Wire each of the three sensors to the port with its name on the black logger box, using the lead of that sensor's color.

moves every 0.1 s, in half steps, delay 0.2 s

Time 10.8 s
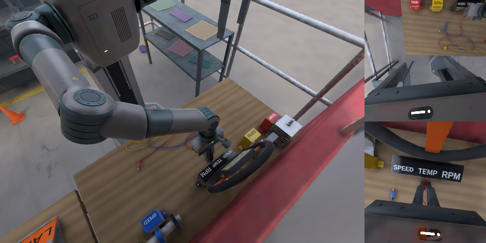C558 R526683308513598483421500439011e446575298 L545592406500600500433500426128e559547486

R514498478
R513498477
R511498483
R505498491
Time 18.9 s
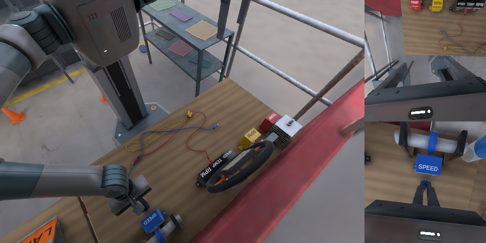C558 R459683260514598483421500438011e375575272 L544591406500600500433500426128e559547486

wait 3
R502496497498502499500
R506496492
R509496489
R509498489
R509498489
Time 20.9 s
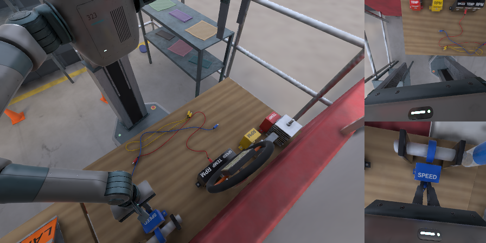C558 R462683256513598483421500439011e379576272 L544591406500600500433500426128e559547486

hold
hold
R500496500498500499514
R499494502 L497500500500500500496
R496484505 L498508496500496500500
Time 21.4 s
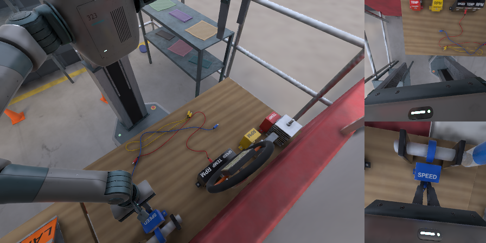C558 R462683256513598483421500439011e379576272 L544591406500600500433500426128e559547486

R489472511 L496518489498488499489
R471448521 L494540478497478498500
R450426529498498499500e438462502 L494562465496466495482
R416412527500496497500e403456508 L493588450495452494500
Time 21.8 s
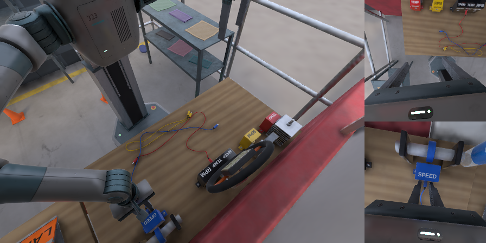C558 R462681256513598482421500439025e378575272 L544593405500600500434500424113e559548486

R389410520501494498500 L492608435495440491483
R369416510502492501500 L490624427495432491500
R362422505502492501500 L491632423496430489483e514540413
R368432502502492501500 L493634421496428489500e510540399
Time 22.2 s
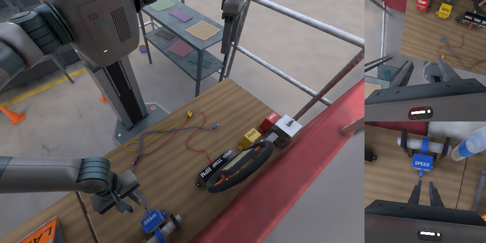C558 R450668261515597482422500438025e362568274 L544607397504600498456500410078e561552480

R383440501502492501500 L494636422497430488486
R410454502 L493636424499430489500
R440468502 L492638425500432490488
R469482501499498502500 L493638424500432490500
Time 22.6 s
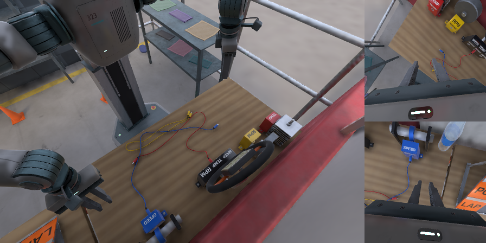C558 R428655261516597483425501434025e335567281 L542630383511599500497501400047e563559464

R486492502 L492638425500434490492
L492636425502438491500
L491630430502442491500
L490618437502450491500e463574404
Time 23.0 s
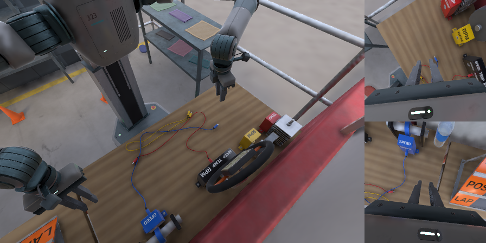C558 R420652261516597483426500433025e327569284 L541654370515599507537501407027e561571443

L493600447502458494500e464562419
L495572461501470496500
L497548475500482497497
L500522487
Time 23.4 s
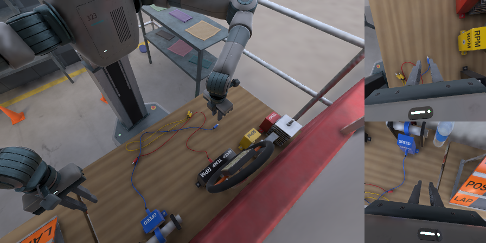C558 R420652261516597483426500433025e327569285 L539675358516598514564501423027e555584426

L500508497498496499500
hold
hold
hold
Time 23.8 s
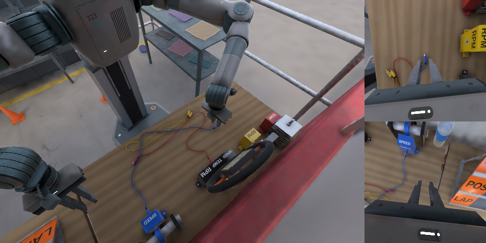C558 R420652261516597483426500433025e327569285 L539681355516597516570500428024e553588422

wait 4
R499496504 L502498504
hold
hold
R500496503
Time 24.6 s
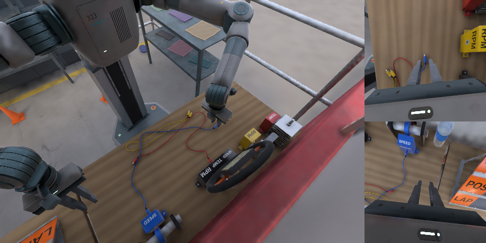C558 R420652261516597483426500433025e327569285 L539681355516597516570500429024e553588422

L500498503
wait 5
L500510503500502500500
L502524504
L501544506500504500500
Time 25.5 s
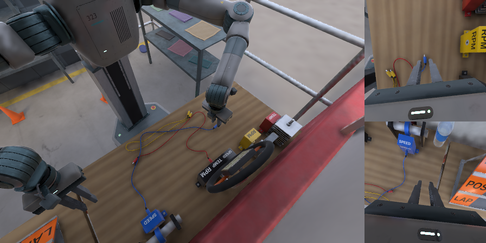C558 R420651261516597483426500433025e327569285 L539681355516597516570500429024e553588422

L501554506499506502500
L500552507
L501538506
L499522504
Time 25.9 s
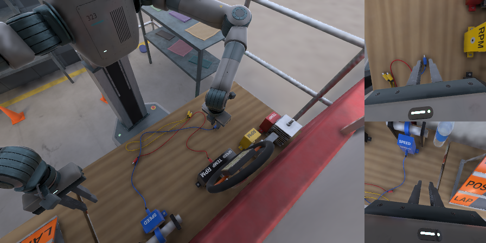C558 R420651261516597483426500433025e327569285 L540689356516598515568501427024e552592422

L500508503498500499476
hold
hold
hold
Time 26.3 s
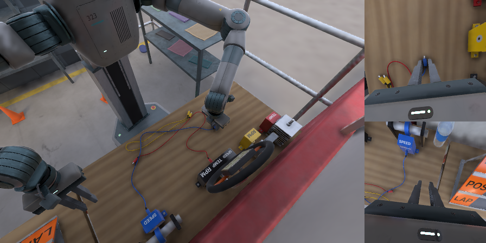C558 R420651261516597483426500433025e327569285 L540693356516598515568500427011e552595422

L499496502
L499486502
L499472502500502500500
L498450496500510500500
L497434490500524500500
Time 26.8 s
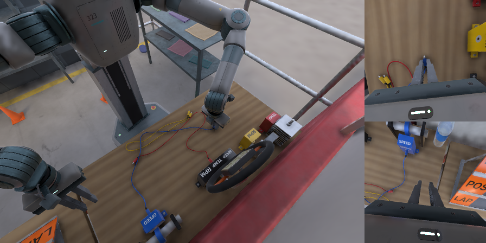C558 R420651261516597483426500433025e327569285 L540692356516598515568500427010e552595422

L493436480500544500500
L489448469500562500500
L485470463500574500500
L483484459500578500500
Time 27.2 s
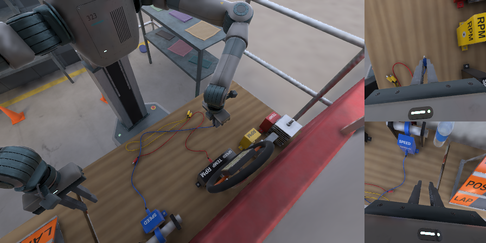C558 R420651261516597483426500433025e327569285 L539682353518598512554500416010e553589422

L483494459500580500500
L483496457500580500500
L483498457500582500500
L483500457498582499500
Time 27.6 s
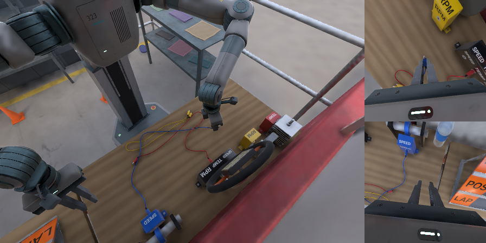C558 R420651261516597483426500433025e327569285 L536679346522598502511500401010e552586419

L483502457498582499500
L485502453497582500500
L490504447499580502500e491498483
L496506439500578500500e485502473
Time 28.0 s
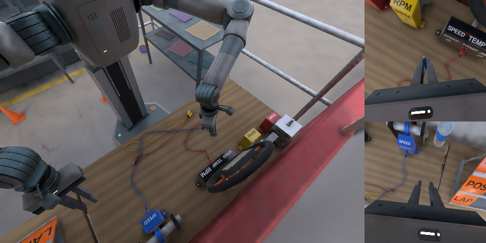C558 R420651261516597483426500433025e327569285 L533679338521598492463500407010e551584417

R500498503 L507510435500566500500e482506471
L517514435498550499500
L522514449498530499500
L521510463
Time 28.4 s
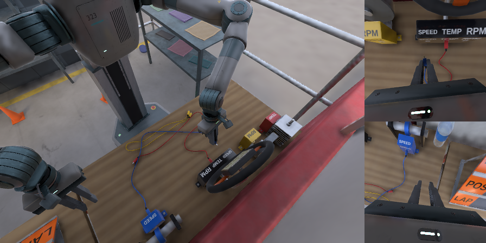C558 R420651261516597483426500433025e327569284 L533681327515598484427500432010e549584414

L515504481498506499500
hold
hold
hold
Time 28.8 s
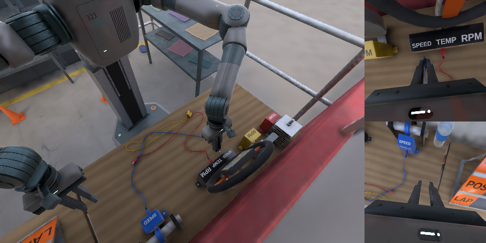C558 R420651261516597483426500433025e327568284 L536683321513598483421500439010e547586410

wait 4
L504498495
L507498488502500501500
L508498486
L510498487
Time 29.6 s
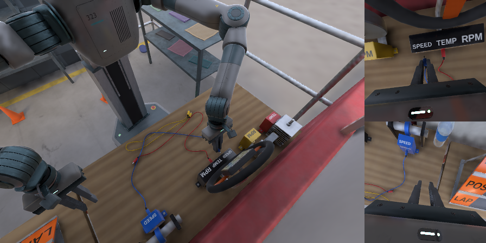C558 R420651261516597483426500433025e327568284 L537683320513598482421500439010e547587410

L509498489
L510496490
L511496489
L514496485
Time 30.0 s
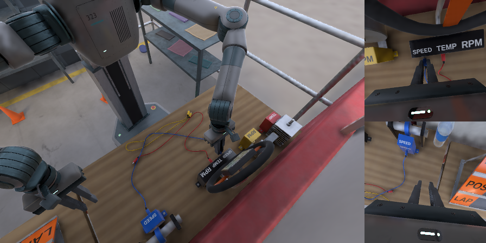C558 R420651261516597483426500433025e327568284 L538683317513598483421500439010e545587408

L516498482
L517498481
hold
hold
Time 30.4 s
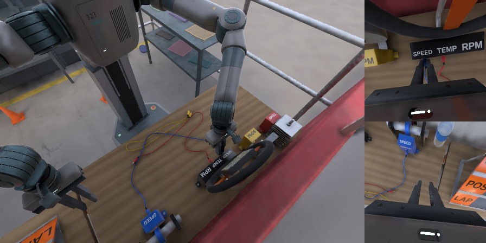C558 R420651261516597483426500433025e327568284 L539683316512598485421500439010e544588406

L508498493
L504498498
hold
hold
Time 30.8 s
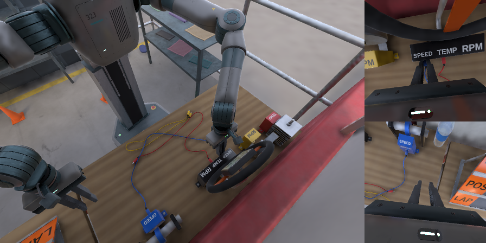C558 R420651261516597483426500433025e327568284 L540683316512598485421500439010e543588405

hold
L500496500497500498514
L499496502
L494486508
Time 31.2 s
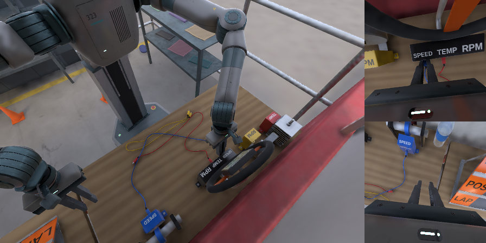C558 R420651261516597483426500433025e327568284 L540683316512598484421500439011e544588406

L489472514
R499496504500500500500 L475452523499504502500
L454442527499510502500
L419446523502526501500
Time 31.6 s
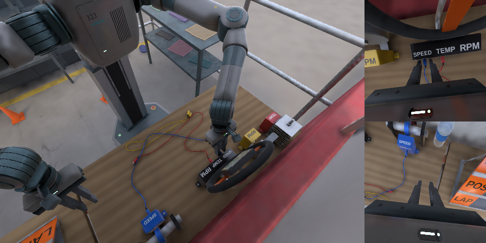C558 R420651261516597483426500433025e327568284 L539680316513598483421500439024e545586407

L385462512503540502500
L359482500506554502500
R499498502 L343498491508560503500
L336506487508564503500
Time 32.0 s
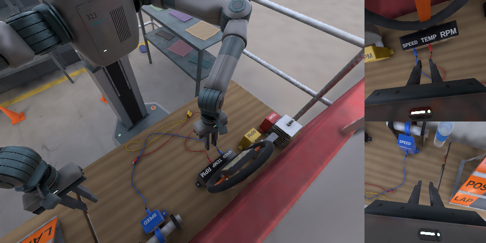C558 R420651261515597483426500433025e327568284 L524672320510598482412500453024e546580409

L336508487508564503500
L337508489506564502500
L339510487506562502500
L339512487507560500500
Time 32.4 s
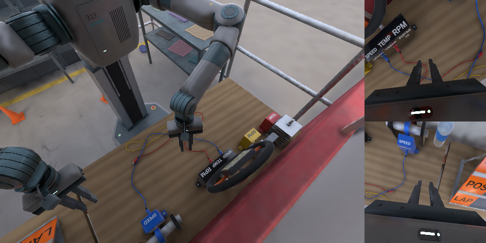C558 R420651261515597483426500433025e327568284 L497674317502599484401500489024e539581399

L339516487506558499500
L340518488506556499500
L345522489504554498500
L359520490503546500500
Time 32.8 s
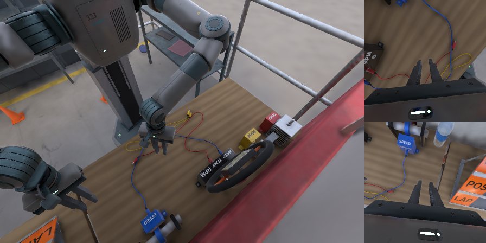C558 R420651261515597483426500433025e327568284 L469676314497599489403500524024e525583386

L380518491503538500500
L412514493500526500500
L441510498500518500500
L470506500
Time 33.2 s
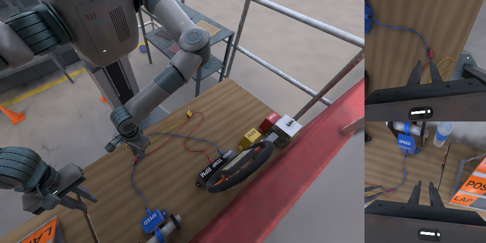C558 R420651261515597483426500433025e327568284 L445680312495600493413500549024e509587375

hold
hold
hold
hold
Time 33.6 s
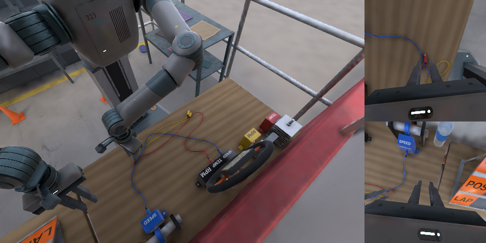C558 R420651261515597483426500433025e327568284 L440681312495600493416500554024e503589372

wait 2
L492502491496500502500
L483508479492502504494
L466518459487502507500
L455528447484502511500
L459536451484502511500
